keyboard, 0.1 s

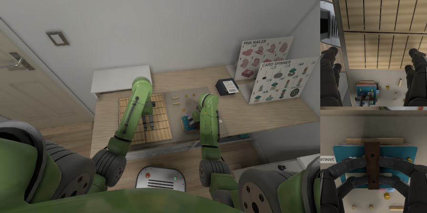R 232 761 333, 0 100 0, -98 0 -19, 18, tips 18 -18 130, 18 16 130, -18 16 130, -18 -18 131. L -72 646 324, 0 100 0, -16 0 99, 126, tips 18 74 147, 18 -75 147, -18 -74 147, -18 74 147. Base. Camera 813, 0 86 52, 100 0 0

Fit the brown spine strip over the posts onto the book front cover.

R> a13 r5 w4 e1 x15
